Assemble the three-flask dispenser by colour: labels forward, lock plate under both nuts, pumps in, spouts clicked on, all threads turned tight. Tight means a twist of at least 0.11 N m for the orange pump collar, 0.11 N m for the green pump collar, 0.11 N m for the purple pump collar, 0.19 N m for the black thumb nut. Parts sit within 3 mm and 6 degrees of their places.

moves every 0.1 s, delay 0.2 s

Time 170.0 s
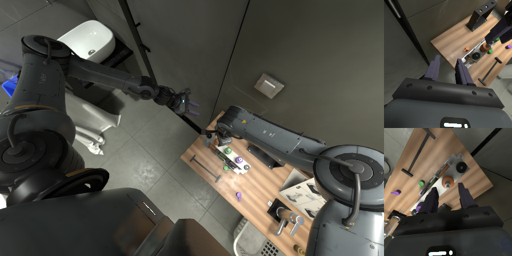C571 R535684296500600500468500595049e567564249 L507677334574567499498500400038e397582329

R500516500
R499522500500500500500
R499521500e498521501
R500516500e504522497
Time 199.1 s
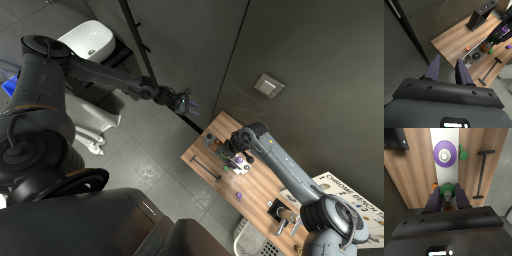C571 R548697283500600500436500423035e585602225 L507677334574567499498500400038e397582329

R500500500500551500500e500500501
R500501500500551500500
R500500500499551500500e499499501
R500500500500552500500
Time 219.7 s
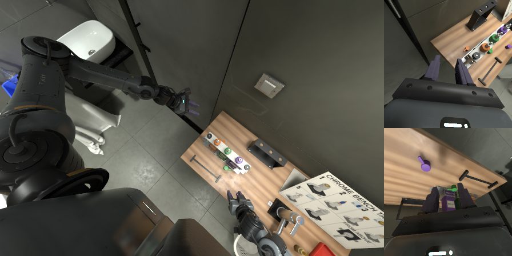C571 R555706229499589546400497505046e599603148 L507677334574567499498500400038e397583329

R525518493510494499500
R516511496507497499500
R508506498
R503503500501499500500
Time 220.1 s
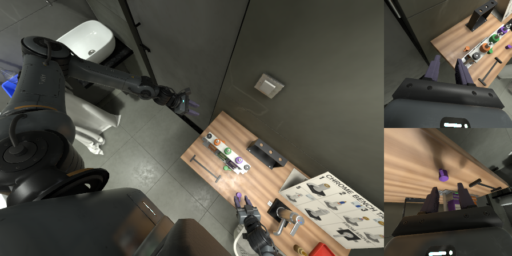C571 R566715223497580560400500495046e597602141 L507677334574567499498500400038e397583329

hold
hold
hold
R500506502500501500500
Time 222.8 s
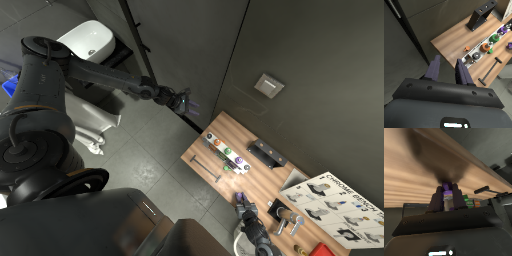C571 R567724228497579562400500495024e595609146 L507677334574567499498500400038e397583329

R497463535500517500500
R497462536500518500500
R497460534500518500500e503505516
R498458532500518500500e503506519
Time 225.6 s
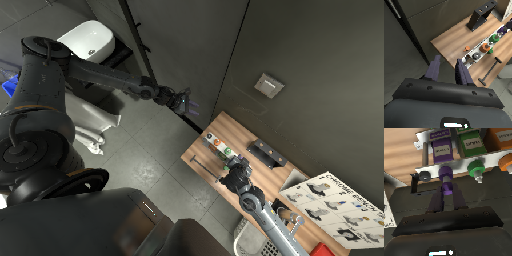C571 R563686272541579546425500567024e590623173 L507677334574567499498500400038e397583329

R500504499
R500506500
R500508500
R501510500
hold
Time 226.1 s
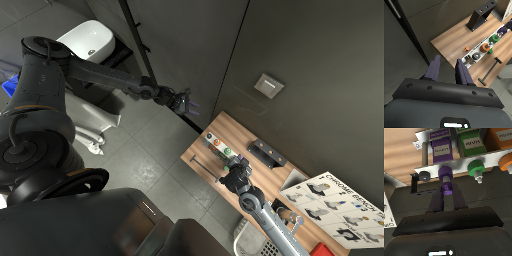C571 R563686272541578546426500567024e590623174 L508677334574567499498500400038e397583329

hold
hold
R500506500
R500504500
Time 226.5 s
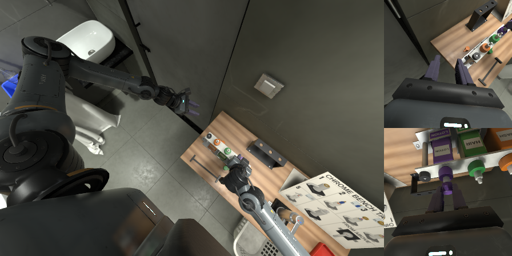C571 R563686272541578546426500567024e590623174 L508678334574567499498500400038e397583329

R500501500
R499499499
R499498499
hold
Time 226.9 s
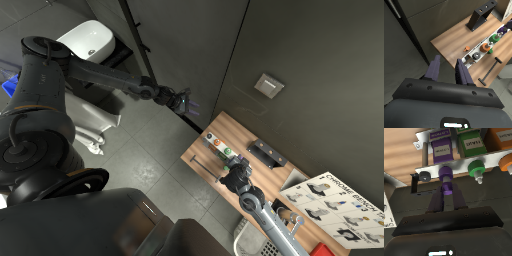C571 R563686272541579546425500567024e590623173 L507677334574567499498500400038e397583329

hold
R500500500
R500501500500500500512
hold
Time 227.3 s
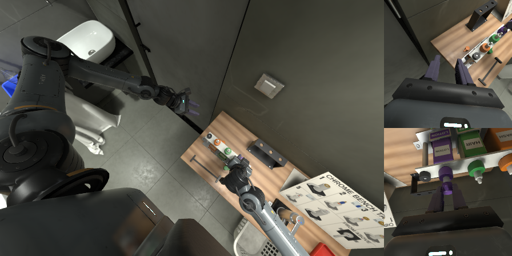C571 R563686272541579546425500567024e590623173 L507677334574567499498500400038e397583329

hold
hold
hold
hold
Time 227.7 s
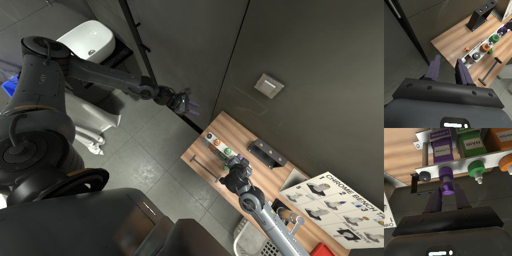C571 R563686272541579546425500566036e590623174 L507677334574567499498500400038e397583329

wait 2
R498494498 L501502494500498500517
R497487496499498499500 L501505487500496501500
R500481492496490495500 L502509475499492502500
R505478491492480489500 L504512465499489502500e508511501
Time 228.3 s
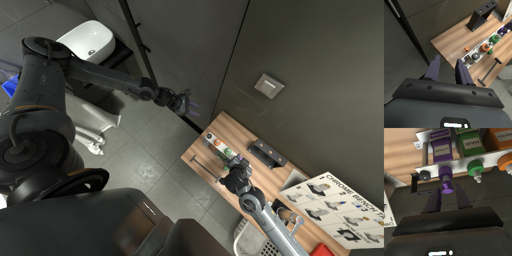C571 R562684272541579546425500566036e590623173 L508678333574567500500500400038e397583329

R512482491488471483500 L505515457499487502500e513518501
R516487492486465480500e515481491 L505516454499485502500e517525500
R517490493486463479500e521470497 L505517452499484502500
R519492494486463478500 L507517453499484502500
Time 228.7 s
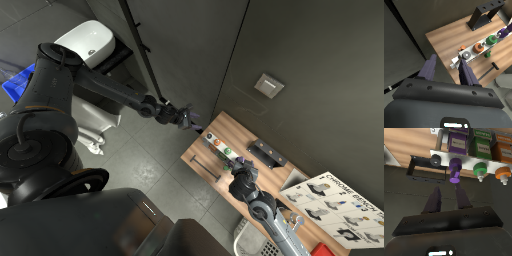C571 R565676268539578549409524535036e592621167 L509684317571570512518499402055e400588329

R519495493486463477500 L509518454499485502500
R520497493486464476500 L512519454499485502500
R520501492486464476500 L517520456499484502500
R519505492486463475500 L520521459499484502500
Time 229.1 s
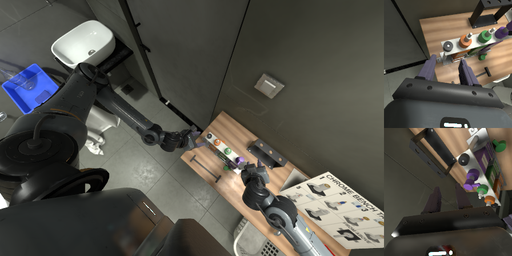C571 R574673265537575555420556476036e603605167 L513691296564572526540497408055e412605327

R519507493487464475500 L523521460499484502500e560543466
R519507494488464474500 L525521461499484503500
R520506493488464473500 L531520466499485503500
R519506493488464473500e504483493 L535521470499485502500
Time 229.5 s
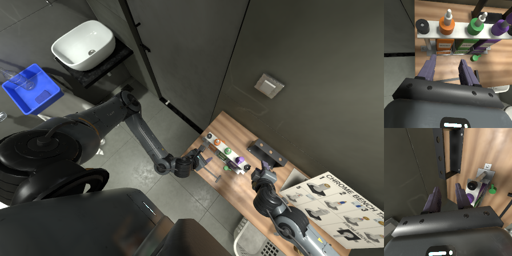C571 R583675262533573560479567429036e608590163 L523702276552575540563498423055e441630310

R519504494489465472500e502488492 L538521475500484502500
R520502493489465472500e499493485 L540520477499484502500
R520501491489465471500e497496482 L538518480499486502500
R519500493490466471500e497495480 L533517483499488502500
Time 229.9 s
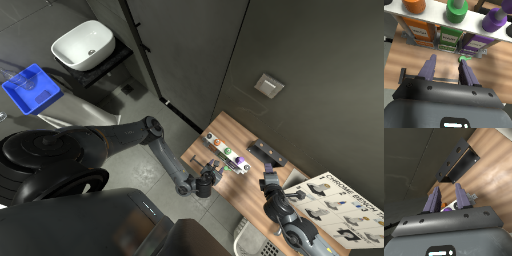C571 R591677259531571564537553424036e609585161 L538710265541577549578499437055e455638294

R518500494491468472500 L524512489499492501500
R516500494492472475500 L513507494499495501500
R512500496494479481500e497499488 L505503499
R508499498497487488500e497502491 L502501499
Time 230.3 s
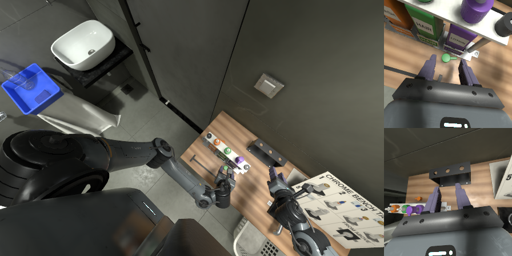C571 R599677256528568568585516450036e608583153 L550716259530579554587500451055e466643272

R503500498498494494500 L501500500500500499500
hold
hold
hold
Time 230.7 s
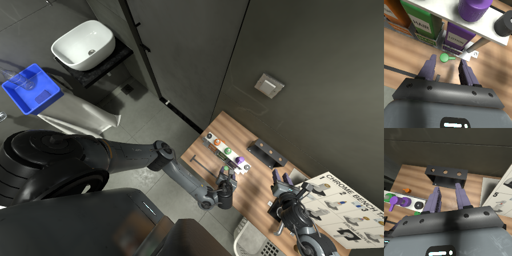C571 R602677255527567569594499465036e607583150 L551716258530579554588500452055e467643270

hold
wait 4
L501505503
L502510505
L502514505500501501500
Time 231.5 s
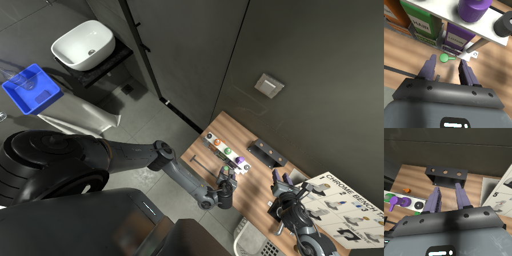C571 R602677255527567569593500464036e607583150 L551717258530579554588500452055e467643270

L503515504
L503513505
L502511505
L501509504
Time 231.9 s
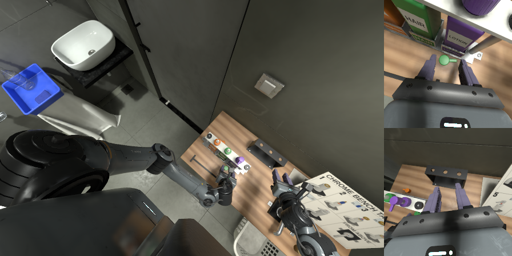C571 R602677255527567569593500464036e607583150 L553723261530579554587500451055e466644266

L501506502
L501504501
L501503501
hold
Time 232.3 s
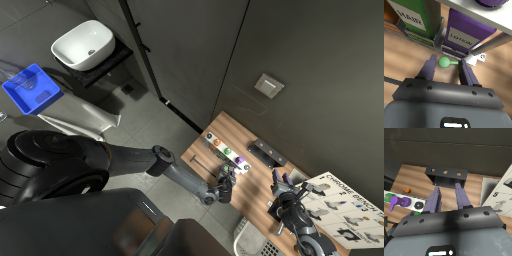C571 R602677255527567569593500464036e607583150 L553726262530579554587501451055e466644265

L500501500
L500500500500500500478
L500500500
hold
hold
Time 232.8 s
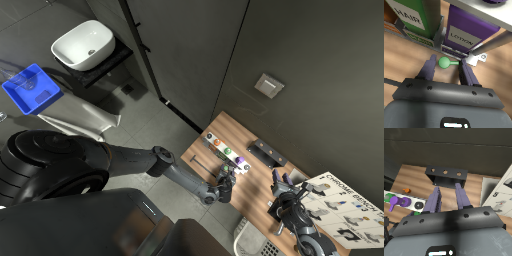C571 R602677255527567569593500464036e607583150 L553727262530579554587500451055e466644264

hold
hold
L498495497
L496488493
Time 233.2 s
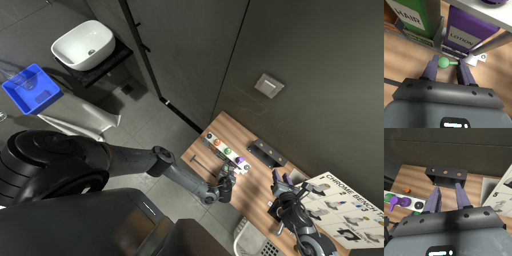C571 R602677255527567569593500464036e607583150 L553727262530579554587500451045e466644264

L492478489500506500500
L487471487501514500500
L479470488501522500500
L476470490500529500500e469493551
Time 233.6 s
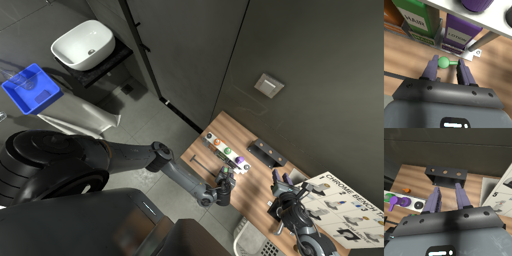C571 R602677255527567569593499464036e607583150 L551719259533579551584500445045e465644269

L478467495499532500500e460491551
L482464500500533500500e454489547
L490464505500531500500
L496466507499529500500e445494519
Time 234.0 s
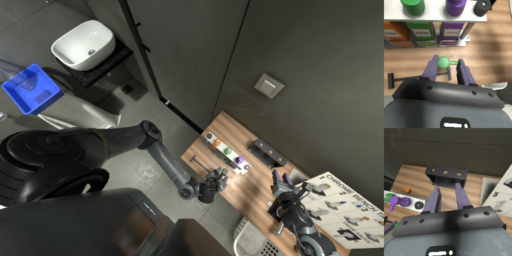C571 R602677255527567569593500464036e607583150 L541706255552579533553500415045e453641290

L499468509499527499500e449496509
L498470510500525499500e461495505
L498472511500524500500e477493506
L501473514500526500500e495487517
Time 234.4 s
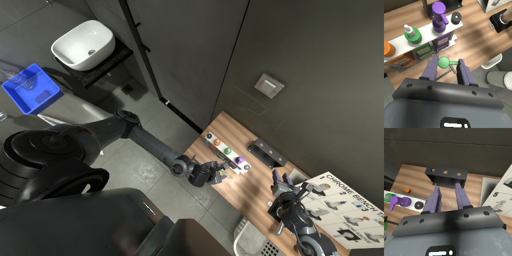C571 R602677255527567569593500464036e607583150 L539691258561579509514500401045e431638300

L502474518499528500500e509481527
L505481523499529501500
L510492529500531502500
L514500532500531501500
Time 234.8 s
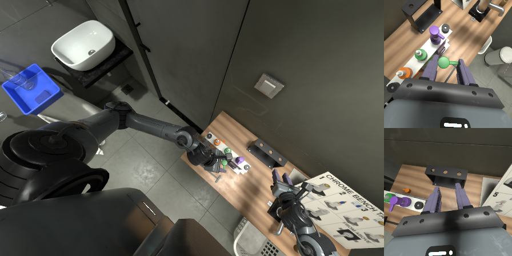C571 R602677255527567569593500464036e607583150 L540679265560578484474501403045e427632307

L516504531499529501500
L513505524499524500500
L509503516500516500500
L503502508500508500500
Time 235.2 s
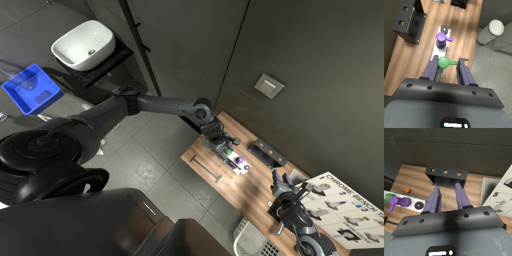C571 R602677255527567569593499464036e607583150 L545679278546579460435500424045e439623318

L502501503500503500500
hold
hold
L500500501
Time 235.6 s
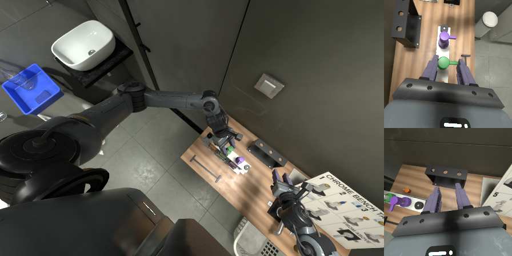C571 R602677255527567569593500464036e607583150 L547680281541579454426500433045e445619320

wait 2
L500500500
hold
L500502500500501500500
L500504500501502500500
L501506499
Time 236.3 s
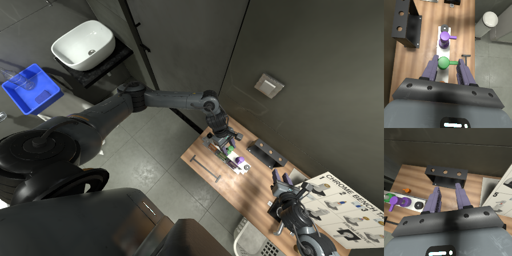C571 R602677255527567569593500464036e607583150 L547680281541579455426500432045e445619320

L500507499
L499507500
L500507501
L500506500
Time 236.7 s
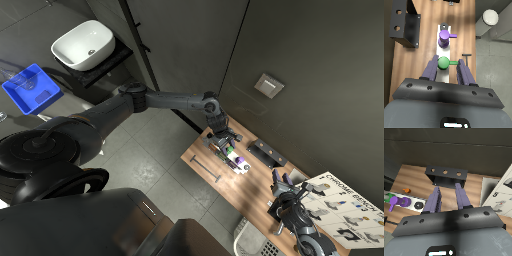C571 R602677255527567569593500464036e607583150 L547683281541579455425500434045e446620319

L500505499
L500505500
L500504500
L500503500
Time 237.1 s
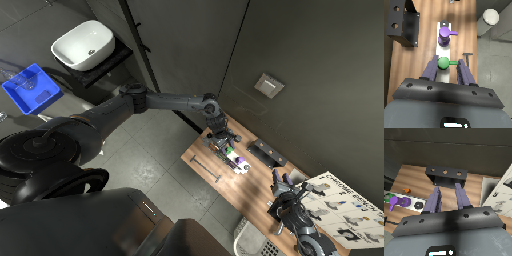C571 R602677255527567569593500464036e607583150 L547685281541579455425500434045e446620319

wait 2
L500503500
L500505500
L500507499
R500500500 L500508499
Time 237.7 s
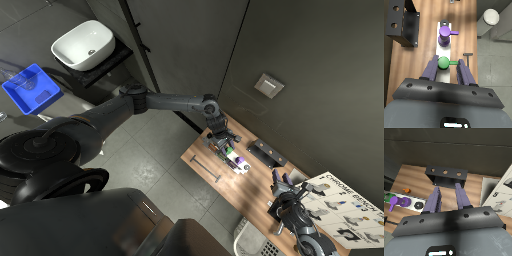C571 R602677255527567569593500464036e607583150 L547686281541579454425501434045e446621319

L499509499
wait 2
L499510498
L499511498
L499512498
L500512498
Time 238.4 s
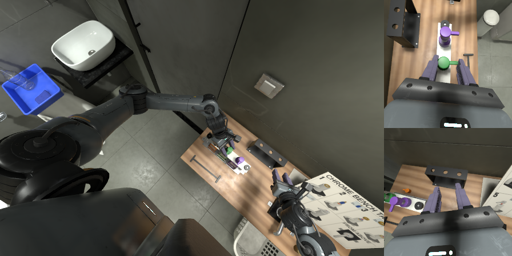C571 R602677255527567569593500464036e607583150 L548686281542578454425501434045e446621318

L500512498
L500512498501500501500
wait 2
L500510498
L499508499
L499505499
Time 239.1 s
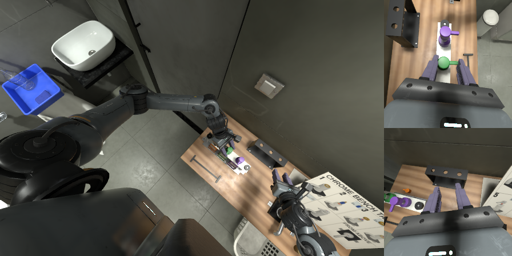C571 R602677255527567569593500464036e607583150 L548686281541579454425500434045e446621318

L499503499
L499500500
L499498500
hold
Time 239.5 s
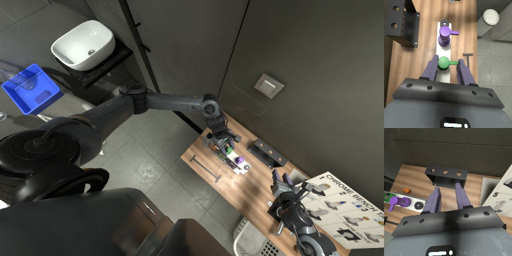C571 R602677255527567569593500464036e607583150 L547686281541579454425500434045e446621319

L500498501
hold
hold
L500499501
L500500501500500500515
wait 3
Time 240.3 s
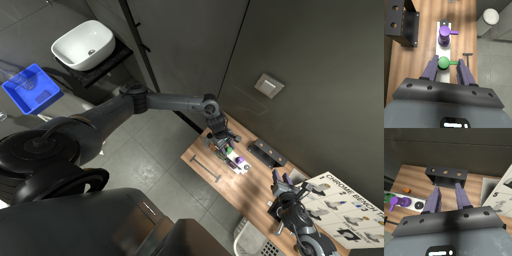C571 R602677255527567569593500464036e607583150 L547686281541579454425500434045e446620319

hold
hold
hold
hold
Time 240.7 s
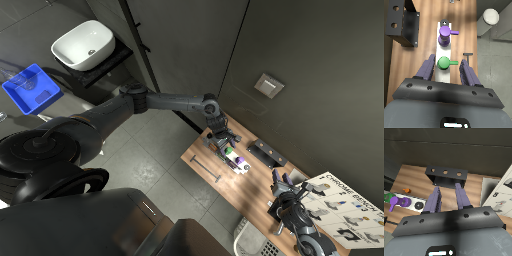C571 R602677255527567569593500464036e607583150 L547686281541579454425500434060e446620319

L498495501
L497489504500499501500
L497485510500494504500
L498485515500487508500
L500494517500478513500
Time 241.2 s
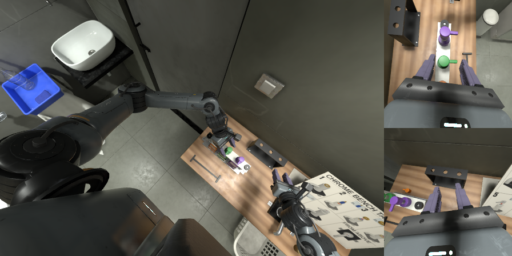C571 R602677255527567569593500464036e607583150 L546683282540580455426499433060e446619320

L503503518500472517500
L505504518500470519500
L505502518501469519500
L504500518501468519500e531481504
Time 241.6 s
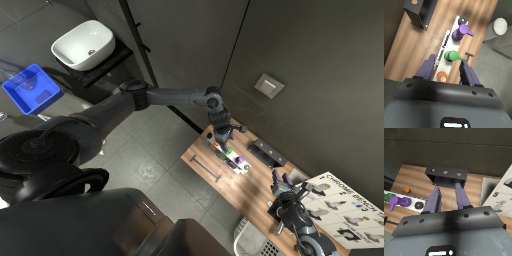C571 R602677255527567569593500464036e607583150 L547681290536588468455486412060e448617321

L503499517501469519500e535470508
L503501517500469519500e538468505
L502508514500468519500e540471499
L501512512501468520500e541474492
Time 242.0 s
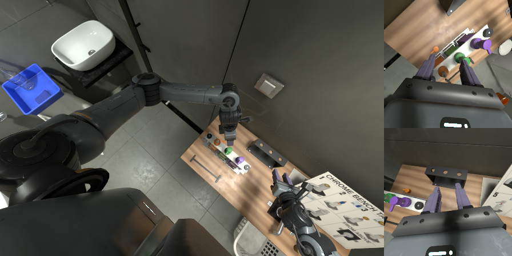C571 R602677255527567569593500464036e607583150 L548681298520596483505481402060e461610322

L500513510501469519500e542475487
L500513509500471517500e540479483
L500511508500475515500e536484479
L500508505500482511500e528488482
